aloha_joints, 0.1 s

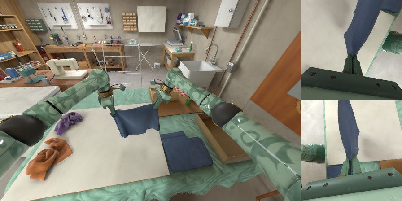R joints 70 17 -53 53 116 -108 -33, 580 -103 1122, -5 47 -88, 99 11 1, 6. L joints 76 18 -67 62 111 -118 -4, 569 141 1122, 1 -6 -100, -99 -11 0, 4. Torso joints 489. Base. Head -8 38. Camera 112 -11 1539, 78 -11 -62, -14 -99 0
[1.331, 0.320, -1.170, 1.090, 1.932, -2.057, -0.077, 0.03, 1.228, 0.293, -0.931, 0.932, 2.023, -1.884, -0.578, 0.06, 0.489, 0.000, 0.000, 0.000, -0.141, 0.663]

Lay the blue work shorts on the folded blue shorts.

[1.334, 0.317, -1.173, 1.091, 1.933, -2.060, -0.071, 0.00, 1.226, 0.300, -0.928, 0.939, 2.026, -1.884, -0.579, 0.04, 0.489, -0.002, -0.014, 0.000, -0.141, 0.663]
